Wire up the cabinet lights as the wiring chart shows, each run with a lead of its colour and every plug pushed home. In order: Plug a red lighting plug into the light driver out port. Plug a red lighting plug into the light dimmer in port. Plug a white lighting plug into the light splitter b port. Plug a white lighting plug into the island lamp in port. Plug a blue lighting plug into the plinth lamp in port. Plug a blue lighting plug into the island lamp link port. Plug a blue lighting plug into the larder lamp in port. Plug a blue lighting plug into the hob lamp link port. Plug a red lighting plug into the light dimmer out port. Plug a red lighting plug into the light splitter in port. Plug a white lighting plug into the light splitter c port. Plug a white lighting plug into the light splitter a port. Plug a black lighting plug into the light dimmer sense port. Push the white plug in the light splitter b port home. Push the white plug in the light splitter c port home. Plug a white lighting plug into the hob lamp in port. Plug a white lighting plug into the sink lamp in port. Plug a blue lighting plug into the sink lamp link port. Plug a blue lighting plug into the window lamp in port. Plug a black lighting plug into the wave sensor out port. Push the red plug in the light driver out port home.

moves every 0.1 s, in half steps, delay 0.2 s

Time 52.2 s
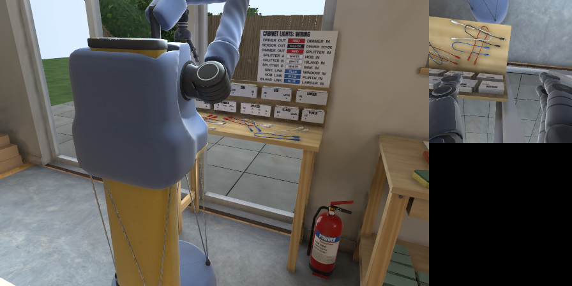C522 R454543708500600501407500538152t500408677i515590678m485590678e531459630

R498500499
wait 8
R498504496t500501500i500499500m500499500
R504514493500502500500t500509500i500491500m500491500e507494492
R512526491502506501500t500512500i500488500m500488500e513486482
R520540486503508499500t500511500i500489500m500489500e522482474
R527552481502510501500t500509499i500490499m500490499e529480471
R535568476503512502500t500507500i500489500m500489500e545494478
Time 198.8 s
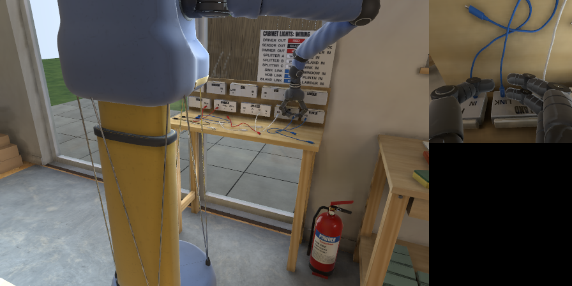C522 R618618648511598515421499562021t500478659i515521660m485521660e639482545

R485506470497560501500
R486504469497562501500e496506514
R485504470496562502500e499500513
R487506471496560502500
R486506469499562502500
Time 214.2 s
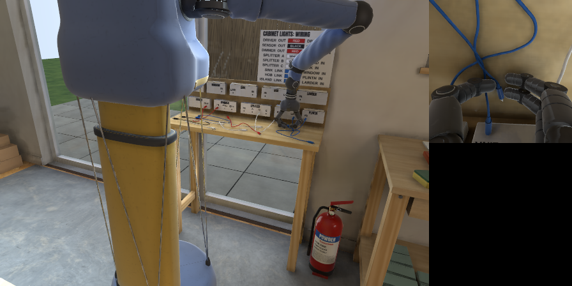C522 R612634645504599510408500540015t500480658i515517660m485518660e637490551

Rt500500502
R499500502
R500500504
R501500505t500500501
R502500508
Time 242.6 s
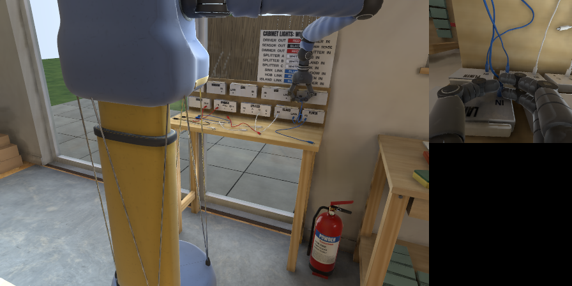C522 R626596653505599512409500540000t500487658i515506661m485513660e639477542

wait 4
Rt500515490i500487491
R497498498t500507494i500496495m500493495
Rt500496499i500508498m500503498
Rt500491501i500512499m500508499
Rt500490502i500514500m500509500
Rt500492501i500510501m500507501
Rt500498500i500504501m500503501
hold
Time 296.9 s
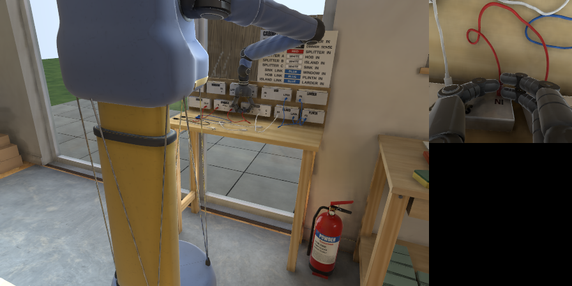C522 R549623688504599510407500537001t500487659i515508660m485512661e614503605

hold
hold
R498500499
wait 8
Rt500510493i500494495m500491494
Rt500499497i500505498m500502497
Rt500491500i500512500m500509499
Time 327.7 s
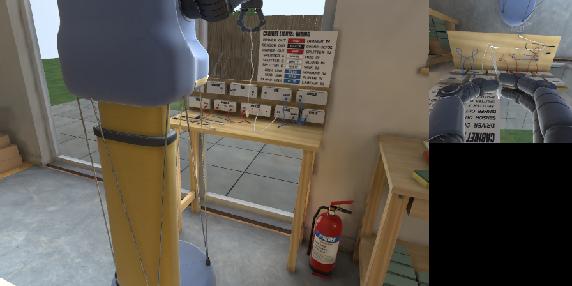C522 R548504645503599512410498543000t500486659i515504659m485512661e619409557

hold
hold
hold
hold
hold
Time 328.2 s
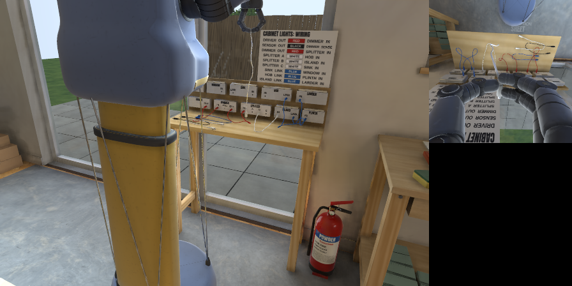C522 R548504645503599512410498543000t500486659i515504659m485512661e619409557

hold
hold
hold
hold
hold
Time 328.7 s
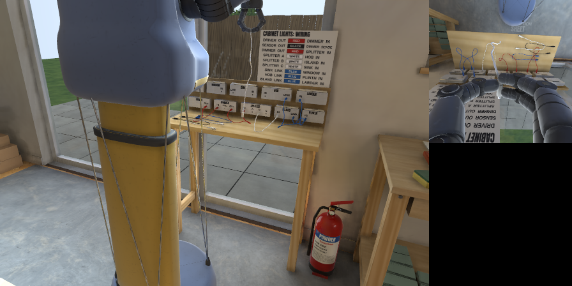C522 R548504645503599512410498543000t500486659i515504659m485512661e619409557

hold
hold
hold
hold
hold
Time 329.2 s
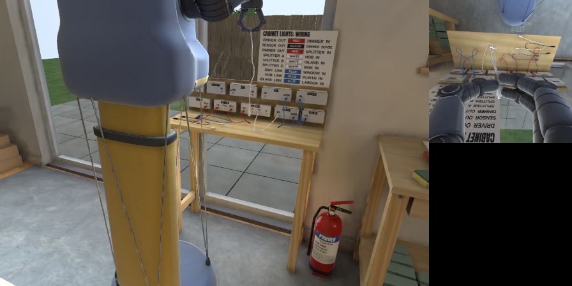C522 R548504645503599512410498543000t500486659i515504659m485512661e619409557

hold
hold
hold
hold
hold
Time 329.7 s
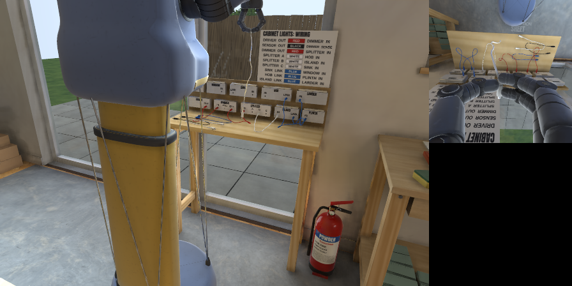C522 R548504645503599512410498543000t500486659i515504659m485512661e619409557

hold
hold
hold
hold
hold
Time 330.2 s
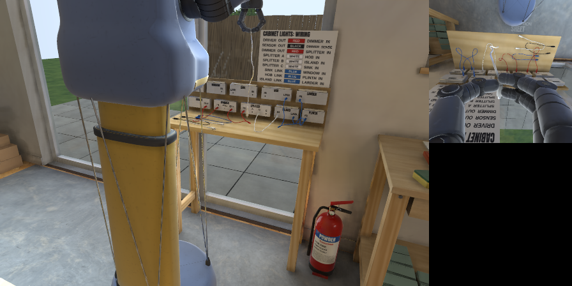C522 R548504645503599512410498543000t500486659i515504659m485512661e619409557

hold
hold
hold
hold
hold
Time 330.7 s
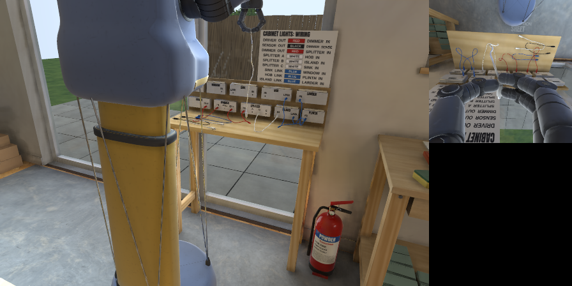C522 R548504645503599512410498543000t500486659i515504659m485512661e619409557

hold
hold
hold
hold
hold
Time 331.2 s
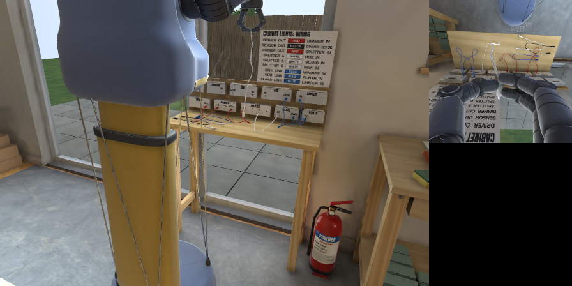C522 R548504645503599512410498543000t500486659i515504659m485512661e619409557

hold
hold
hold
hold
hold
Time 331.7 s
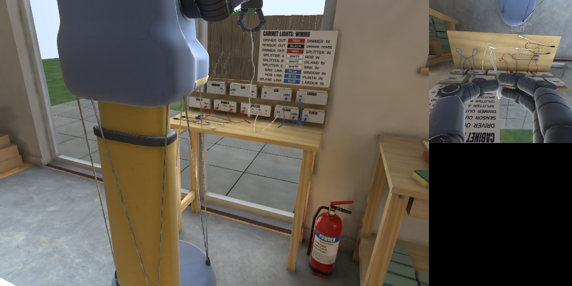C522 R548504645503599512410498543000t500486659i515504659m485512661e619409557

hold
R508500491503500499500e504496470
R525500482509500501500e510498436
R547498467515500502500e531528400
R561500459520500502500e548562380
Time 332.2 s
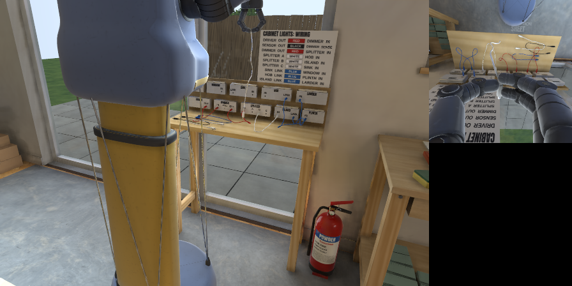C522 R550504644503599513410497543000t500486659i515504659m485512661e620408550

R569502457522502502500e550584372
R567502461523502500500e543594377
R565502461523502500500e535602374
R563502460522504502500
R563502460521504501500
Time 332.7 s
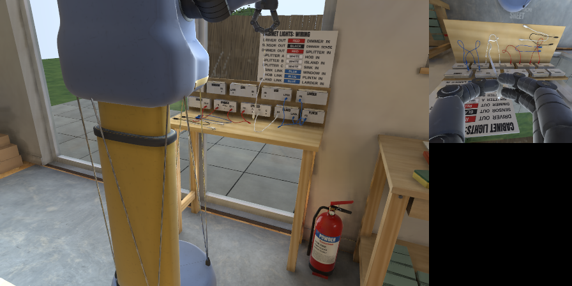C522 R569504633501594534410486542000t500486659i515504659m485512661e631430518

R561502464519504500500t500512493m500489494
R560502466519504500500t500513492i500492496m500488494
R558502465521504501500t500515491i500491495m500486493
R559504463521504501500t500515490i500491494m500486492
R560504461521504501500t500516490i500490494m500485492
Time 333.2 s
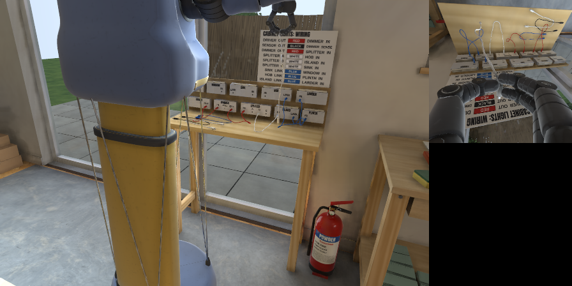C522 R587504624501586551412477541000t500487660i515504659m485512661e634462490

R565502461521506501500e466622408
R568502459523508500500e452612400
R573504455523508500500e442608401
R577504452525508501500e433618405
R567500461522506502500e438596424
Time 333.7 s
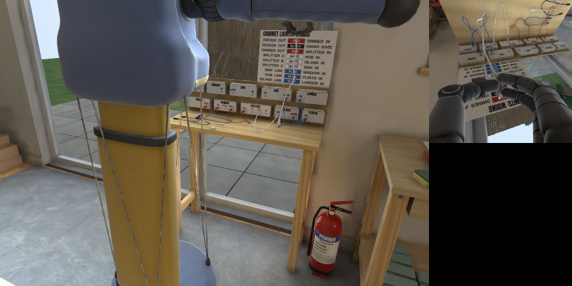C522 R603505615503576565414468540000t500487660i515503659m485512661e624493465

R551504469518506501500e448560439
R529502482512506500500e463526453
R514502492e479506469
R504514498e482496471
R498538499e479502469
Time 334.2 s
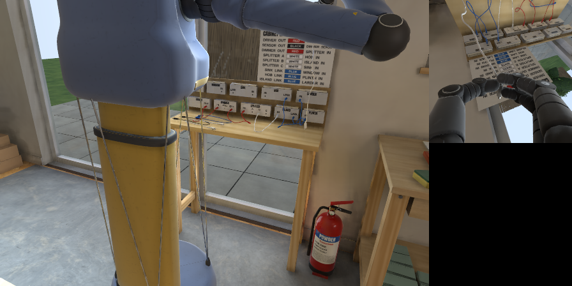C522 R618505607505565576417461539000t500487660i515503659m485512661e612506451

R486556504498500499500e483508478
R473568510496498500500e489506487
R453578521489496498500e507488504
R431584531483494497500e529464526
R418588537480494498500e543446549
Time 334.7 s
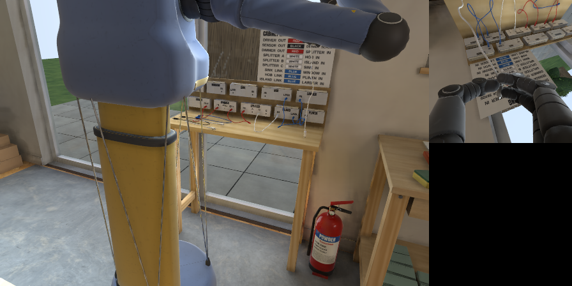C522 R614520609505568573416463540000t500487660i515503659m485512661e610505448

R417588539479494497500e554436562
R418588537479494497500e558430578
R418586537479494499500e560428596
R423578536479494499500
R428574532482494499500
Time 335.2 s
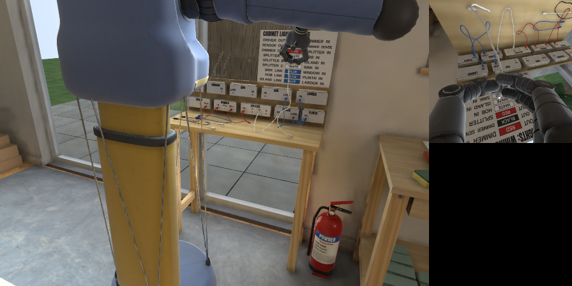C522 R593544619503580560413473541000t500488660i515499657m485513662e625487467

R432570529482496499500
R437568528484496500500
R443568529484496500500
R449568531485498498500e522452643
R456574535482498499500
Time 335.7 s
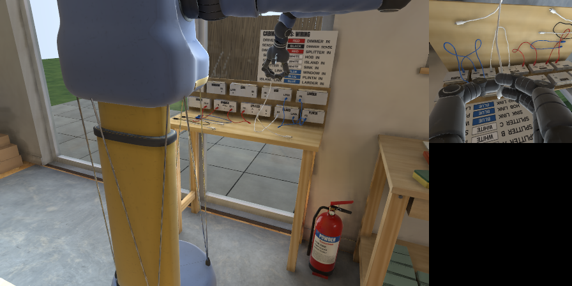C522 R577562627502588547411479542000t500488660i515499657m485513662e637470502

R467578541482496499500
R475590546480496498500
R490600552478498498500e492496648
R505608559478498498500e484506641
R515608562478498498500e479518629
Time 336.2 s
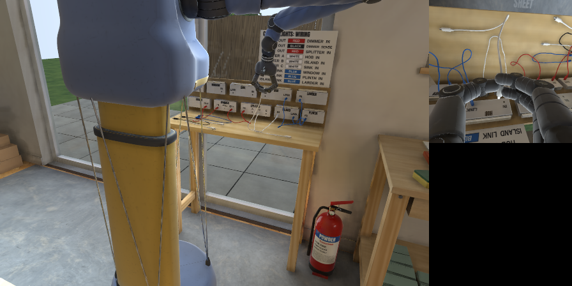C522 R569587639502596529410489543000t500488660i515499657m485513662e638464545

R516606563480498498500e473530628
R518596564482498499500e469532616
R522584564487500499500e470532594
R525568564494500499500e481548561
R525548556e492554525
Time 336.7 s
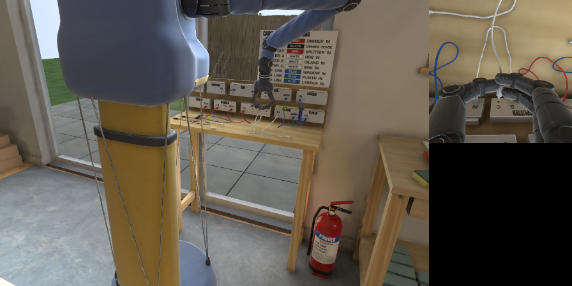C522 R574615656503599511410498543000t500488660i515499657m485513662e631471578

R519532543
R511522529
R505508519
R502506508
R501502503
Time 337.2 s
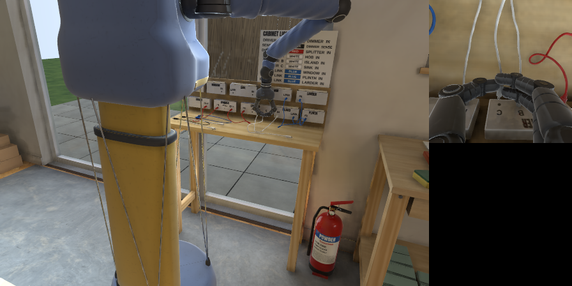C522 R579623667503599510409498542000t500488660i515499657m485513662e628479584

R499502502
hold
hold
hold
hold
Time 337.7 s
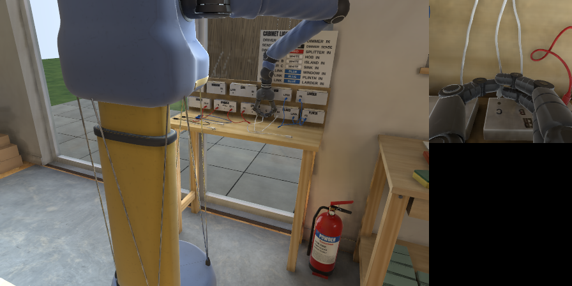C522 R579624668503599511409498542000t500488660i515499657m485513662e628479584

hold
hold
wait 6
R497500498
R495498492
R492496486
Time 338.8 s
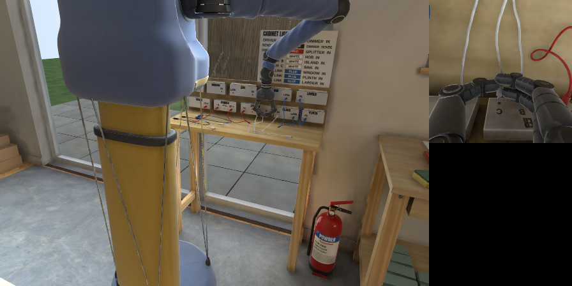C522 R579623668503599511409498542000t500488660i515499657m485513662e628479584

R488492477
R483492469
R475492455
R471492443498500499500
R461490428
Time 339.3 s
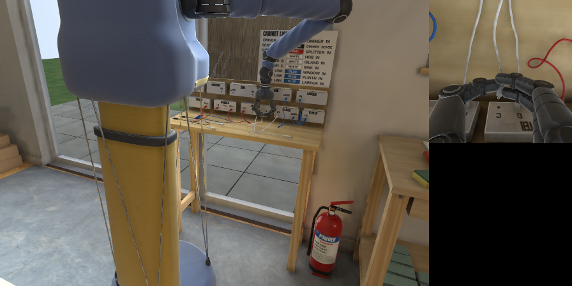C522 R575622659503599511409498542000t500488660i515499657m485513662e630479580

R454490420e512496468
R450492412498498499500e509496473
R447494413e506498478
R445504412e509524468
R446514417e509544466
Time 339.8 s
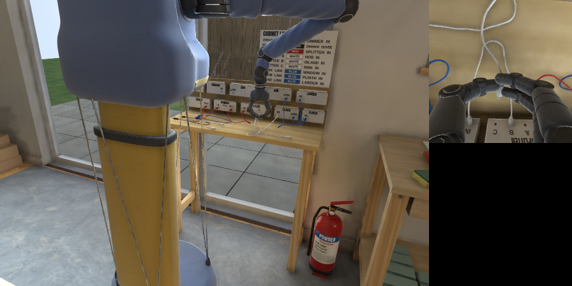C522 R563619638504599511409499542000t500488660i515499657m485513662e633479572

R452528420e504548474
R460534434498498499500
R470536452
R479536469
R488530481
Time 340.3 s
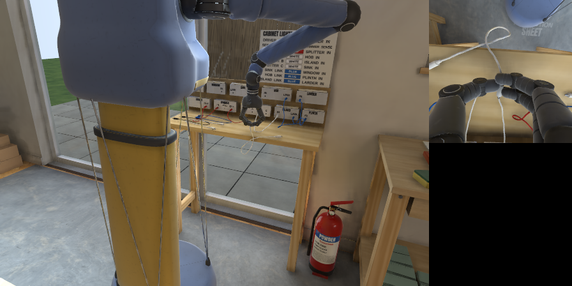C522 R553627621505599510409500541000t500488660i515499657m485513662e634489568

R495522492
R498512499
hold
hold
hold
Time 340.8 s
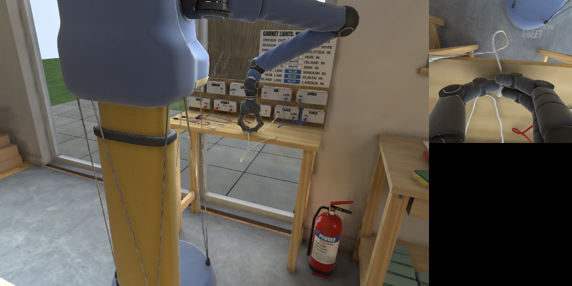C522 R552631619505599509409500541000t500488660i515499657m485513662e633493568

hold
R497504501
R497508501
R497512501
R497512501
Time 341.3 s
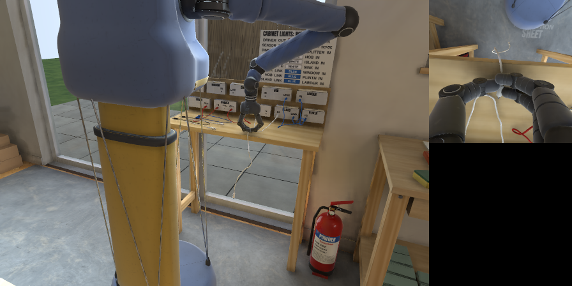C522 R552632620504599509409500541000t500488660i515499657m485513662e633493568

R496510500
R497508498
R498500499
hold
hold
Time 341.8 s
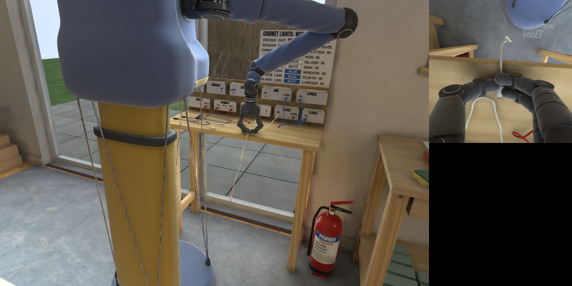C522 R552634620504599509409500541000t500488660i515499657m485513662e633494569

hold
hold
hold
hold
R497498498t500516489m500483491
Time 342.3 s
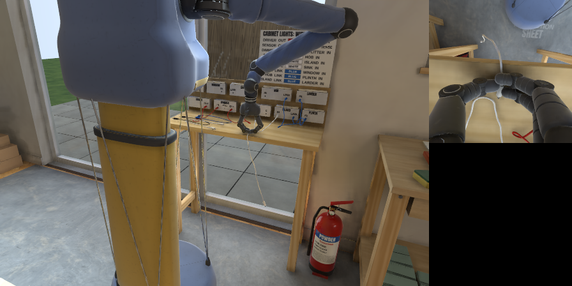C522 R552634620504599509409500541000t500488660i515499657m485513662e633494569

Rt500512492i500498498m500487493
R498498499t500502496i500508501m500496496
R498498499t500492499i500512501m500505498
R497494501t500489500i500519503m500508498
R497492501t500489501i500520503m500509499
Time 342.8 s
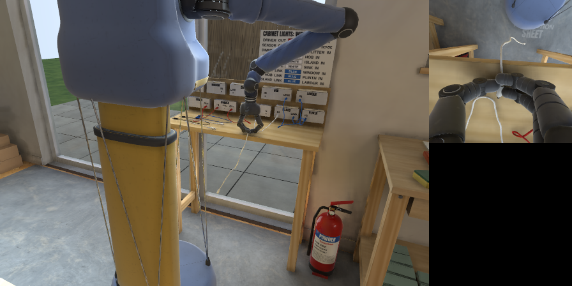C522 R552633620504599509409500541000t500487658i515504657m485513661e633494568

R498488499t500495500i500514502m500505500
R498486496i500505501
R493486491
R491490488i500498500
R493494489
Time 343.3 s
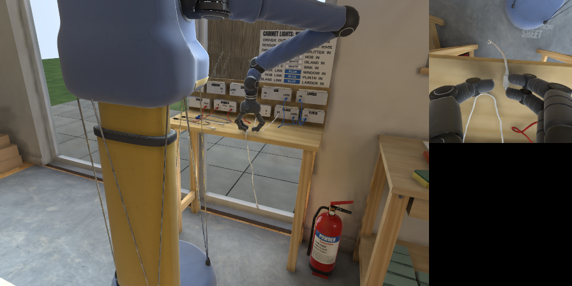C522 R552629619504599510409500541021t500477658i515522660m485521660e633492568

hold
hold
hold
hold
hold
